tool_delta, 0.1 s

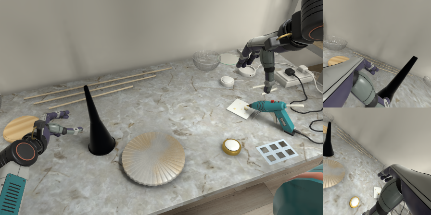R 231 354 509, 0 100 0, -33 0 94, 93, tips 15 -10 122, 21 103 119, 4 105 123, -13 105 119, -28 101 98. L -298 551 538, 64 47 60, 68 1 -73, 75, tips 15 -3 122, 24 -93 122, 6 -93 123, -8 -31 78, -18 -32 71. Camera 740, -1 67 74, 100 1 0

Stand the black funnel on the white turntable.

R500500500 L492496521502506498501t500500500i501501500m500500500r500500499l500500500
